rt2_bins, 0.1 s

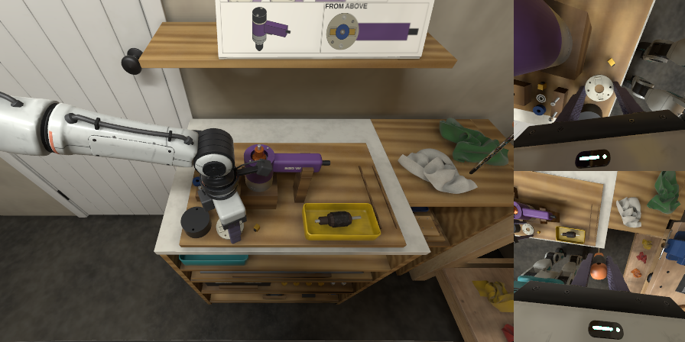R 403 -373 391, 0 0 -100, 0 -100 0, 33. L 394 67 30, 0 0 -100, -91 -41 0, 67. Base. Head 0 52. Camera 145 0 562, 62 0 -79, 0 -100 0

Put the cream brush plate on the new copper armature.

0 128 128 128 128 128 128 255 128 128 134 128 128 128 141 128 128 128 128 128
